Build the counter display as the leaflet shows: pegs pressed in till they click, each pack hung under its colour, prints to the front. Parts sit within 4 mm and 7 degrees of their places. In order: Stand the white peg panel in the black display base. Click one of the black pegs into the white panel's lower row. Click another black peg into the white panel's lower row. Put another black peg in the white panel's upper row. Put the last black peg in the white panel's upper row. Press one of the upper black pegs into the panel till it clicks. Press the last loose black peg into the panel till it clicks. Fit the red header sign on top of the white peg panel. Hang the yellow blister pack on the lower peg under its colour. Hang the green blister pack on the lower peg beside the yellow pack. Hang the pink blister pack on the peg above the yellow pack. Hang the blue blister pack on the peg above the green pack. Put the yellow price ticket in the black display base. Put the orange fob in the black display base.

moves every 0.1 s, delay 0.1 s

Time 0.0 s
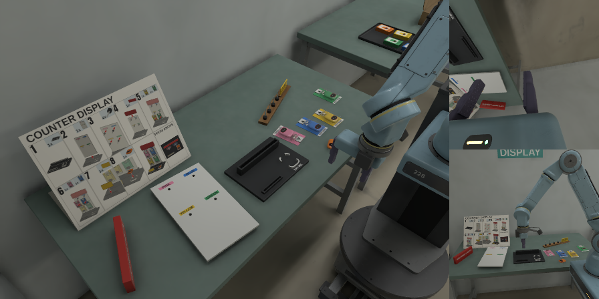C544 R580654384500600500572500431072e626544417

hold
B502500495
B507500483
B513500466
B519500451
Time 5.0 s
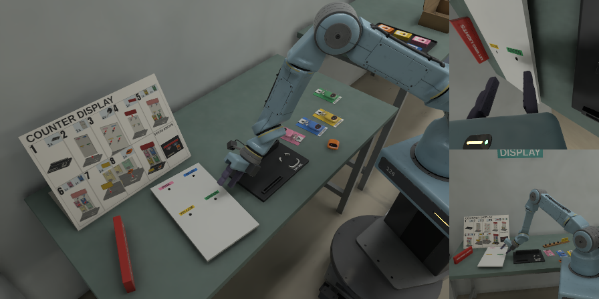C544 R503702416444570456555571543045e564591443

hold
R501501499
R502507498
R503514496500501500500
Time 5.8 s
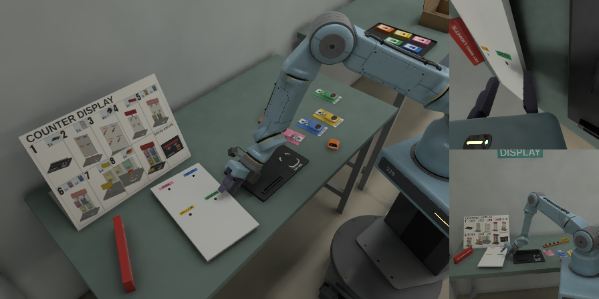C544 R504710415444571457556571544040e561598441

R498506498
R496502498500500500494
R496500497
R496500497
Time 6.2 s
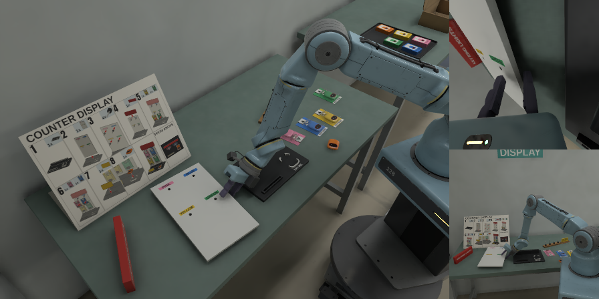C544 R503712414444570457555571544028e560600440

hold
hold
R500500500
R500500500500500500472
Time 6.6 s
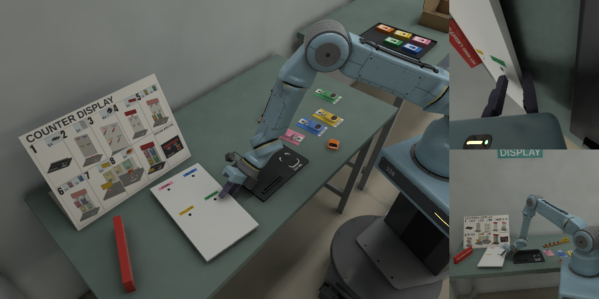C544 R502712413444570457555571544028e560600440

R500499500
hold
hold
hold
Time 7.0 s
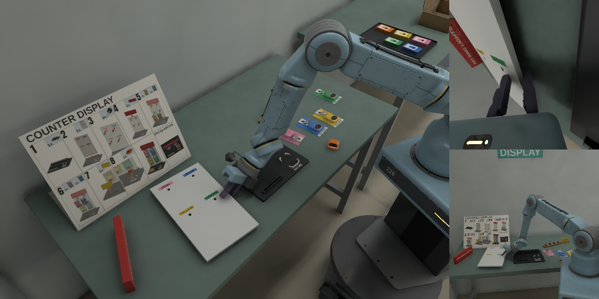C544 R502712413443570456555571543022e560600440

hold
hold
R501501500
R501499500
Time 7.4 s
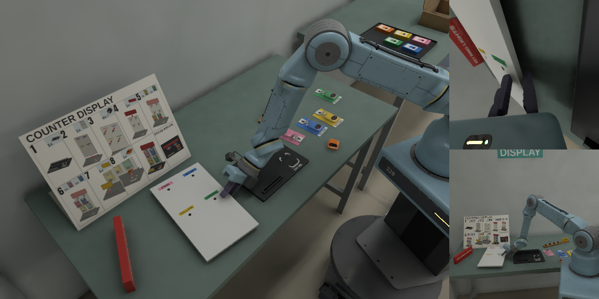C544 R502712413443569456554573543020e560600440

R501499500
R500497500500500500500
R500492500498500503500
R499485499496500505500
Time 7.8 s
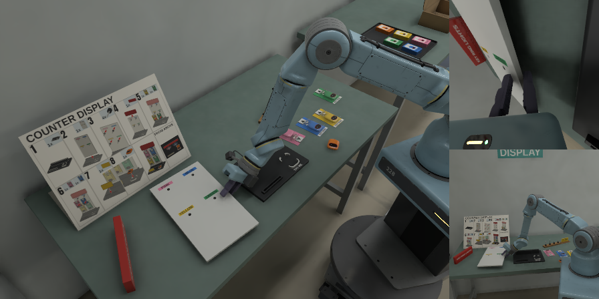C544 R502709413441566454552575540018e561599442

R498479498495500508500
R496475497494500509500
R495473495495500508500
R493473494497500506500
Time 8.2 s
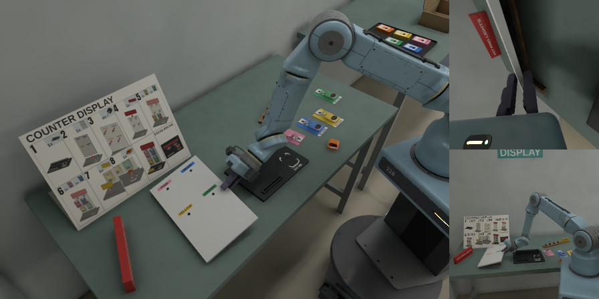C544 R500698412433553448542585532010e563596446

R492477494498500503500
R494484496
hold
R499497499
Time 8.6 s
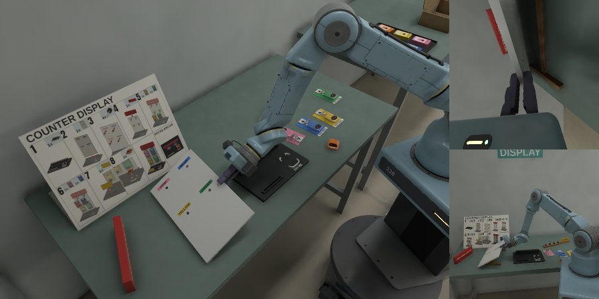C544 R498692410431550447540587531007e565591445

R500498500
hold
R500494500
R500487500499500502500
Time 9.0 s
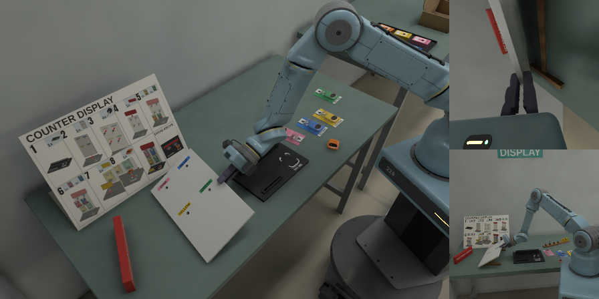C544 R497691410432551447540586531007e565590445

R498477497503499501500
R493470494511499498500
R487464486517499497500
R482463480519499499500
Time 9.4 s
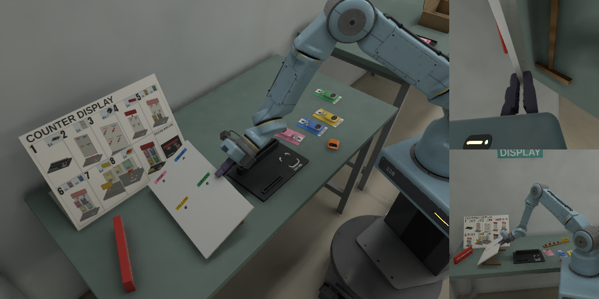C544 R495679407434560455542580544007e570578435

R478466474518498500500
R475467469518498502500
R475470466518498503500
R475471461518497504500
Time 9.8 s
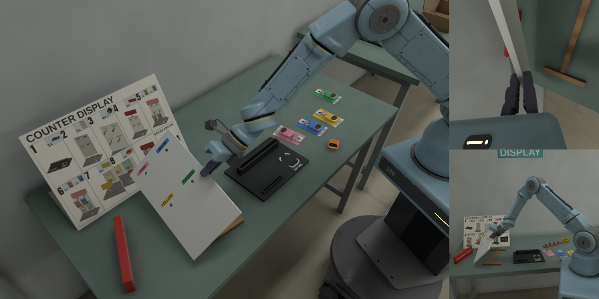C544 R485665394434569472539565565007e575571417

R476474459518497505500
R478477457518497506500
R479481452518497507500
R480484451518497508500
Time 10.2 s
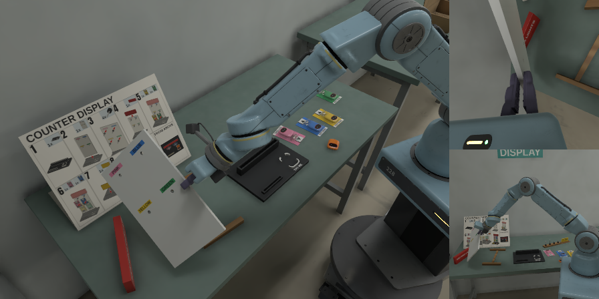C544 R476655375429569488532547582007e577573398

R482488449517498509500
R484492448516498510500
R486497447516498511500
R487501449516498512500
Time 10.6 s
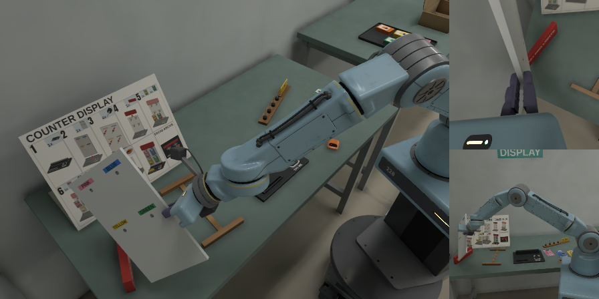C544 R470652353420560503525529592007e580584375

R488505451515499513500
R490508454514500513500
R491511459514500514500
R492514465514501515500
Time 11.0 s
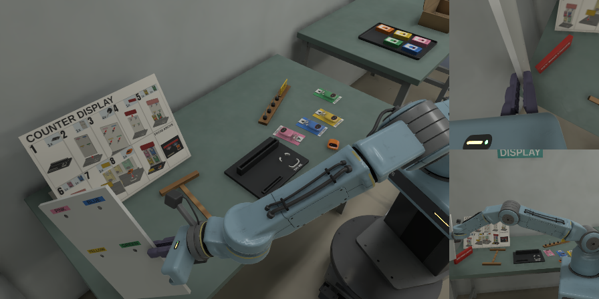C544 R466655333410542514521513597007e582605357

R494517475513502515500
R495517484512502516500
R498520493510502513500
R501524504506502508500
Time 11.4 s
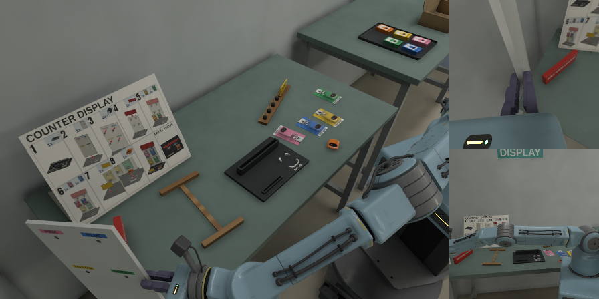C544 R464662325404519523523502597007e581629351

R504523511503501505500
R504517514
R504509515
R505506515
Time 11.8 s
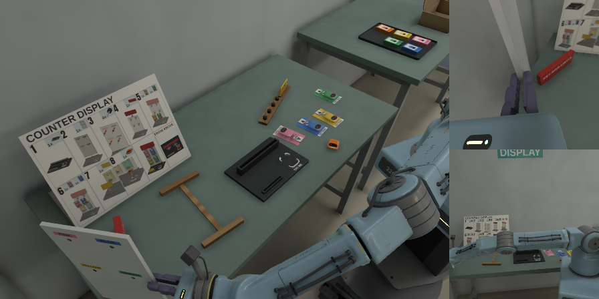C544 R465670331404515524524500597007e584632348

R508503512
R511500509
R514498507e514488489
R516499508
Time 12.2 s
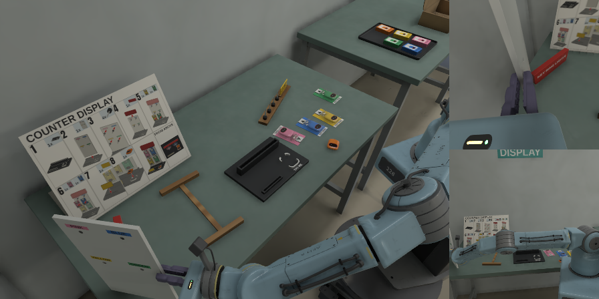C544 R470671335404515523524500597007e589628344

R517500510501501501500
R519500511
R520499514
R521498516
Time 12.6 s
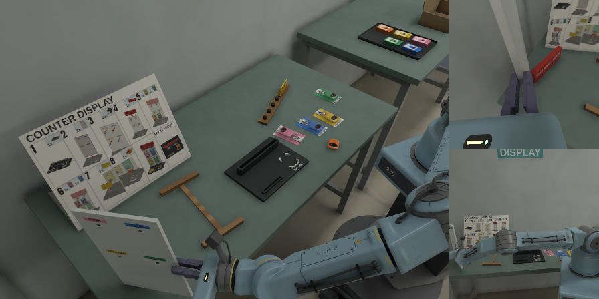C544 R478671340404514524524500597007e598625338

R520499517
R518499517500501501500
R516499518
R513499516
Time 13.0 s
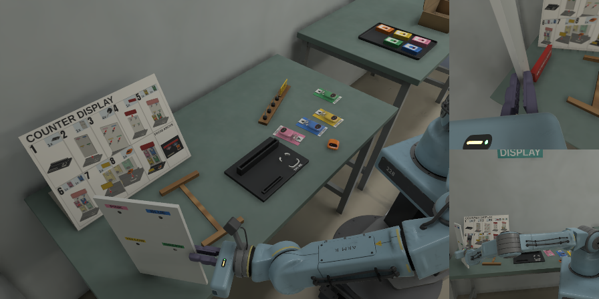C544 R485671347404514524524500597007e605624333

R511499515
R510499514
R507499508
R501500496
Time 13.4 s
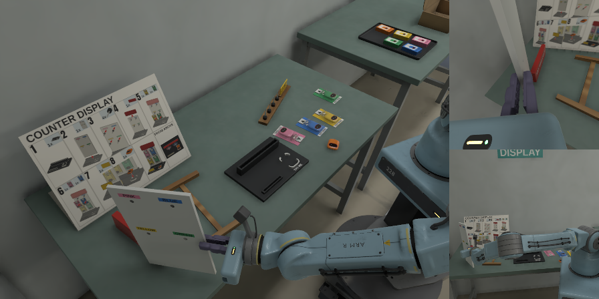C544 R489671353404514524524500597007e608623332

R498500490
hold
hold
hold
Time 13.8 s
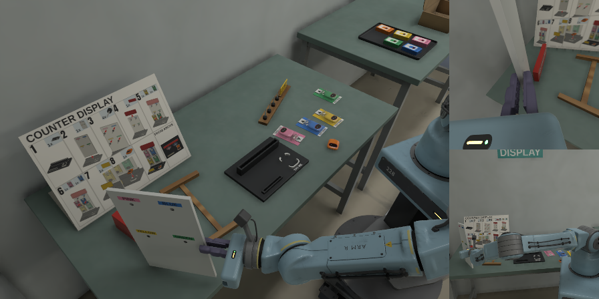C544 R489671350404514524524500597007e608624332

R500491498
R499482497
R499476497
R499476497e504484501
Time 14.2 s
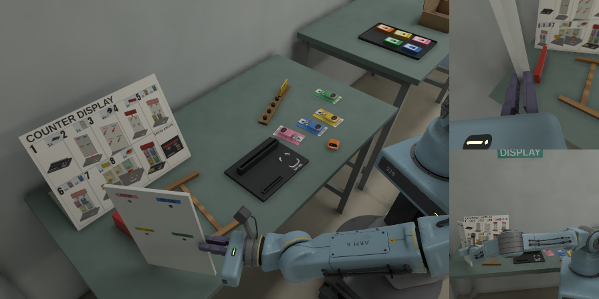C544 R489665349404514524524500597007e609619332

R500474496500500497500e503477503
R500471497500501493500e502465508
R501470501499501490500e499455514
R503473505499500488500e496448522
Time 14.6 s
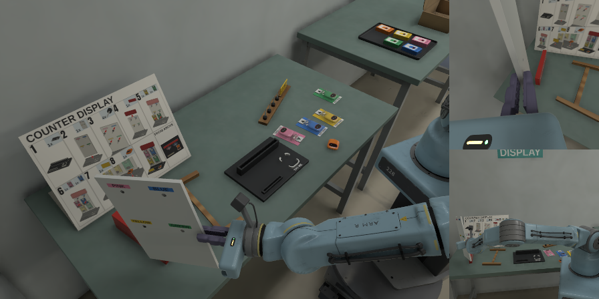C544 R489654348406524525525498597007e609604336

R506473510498499486500e494442530
R508473516498498485500e493438539
R511474524497497485500e494438547
R513476530496495486500e495442553
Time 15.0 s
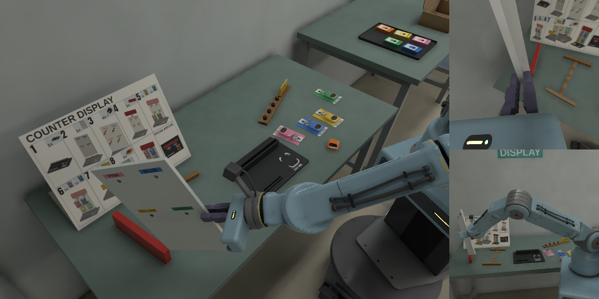C544 R492643355414546521522495598007e606578353

R516478537494493486500e498445558
R518482542493492487500e500451562
R518485542493491490500e503461558
R517489541493491493500e504469554
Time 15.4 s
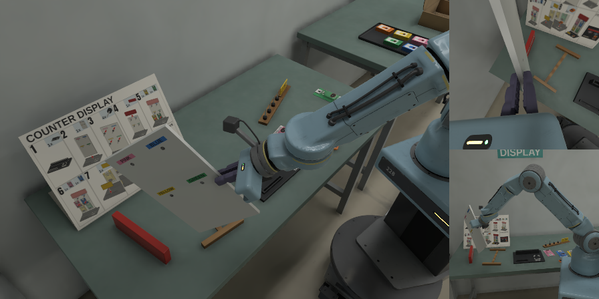C544 R499634372423563506509502600007e606556379

R517492541492490495500e504474548
R518493545490490496500e507479545
R521492550488487498500e509481546
R521492555488488501500
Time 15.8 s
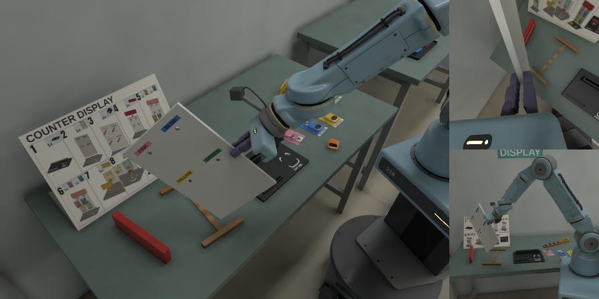C544 R507631391428567485494515599007e608546400

R522501546490488502500
R522503546490489504500
R524505548490489505500
R525508545492490507500
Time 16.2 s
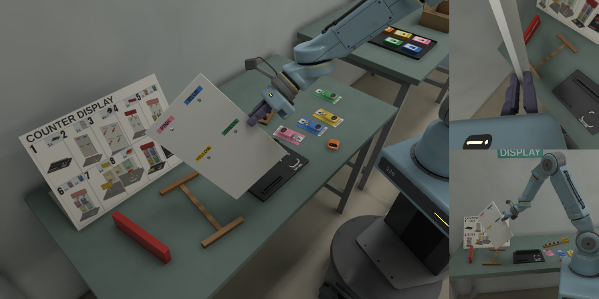C544 R516632411430560462475529592007e608544413

R525512545493490508500
R526515545493490509500
R527518544494491510500
R526519542496492511500
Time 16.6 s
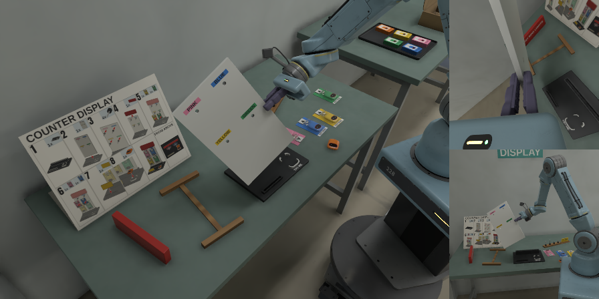C544 R527637431429545446457533584007e600548427

R526521541497492512500
R526523541497492513500
R526524539498493515500
R525526538498493517500
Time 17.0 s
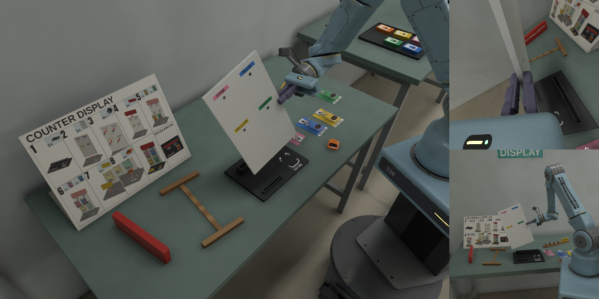C544 R538647448429529436442526577007e591559448

R522526533499494517500
R518525529500495518500
R513523523500496518500
R507521517500496518500
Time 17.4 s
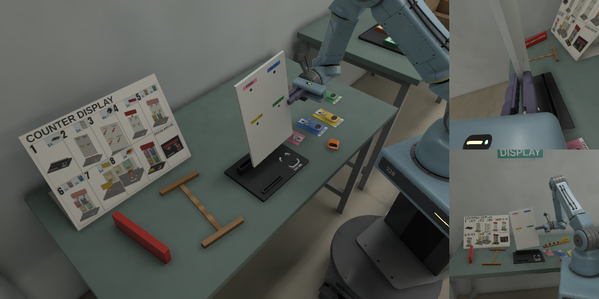C544 R545657462429509430431510571007e586576470

R502519510500497513500
R499519506500499507500
R498512503500500503500
R499505500
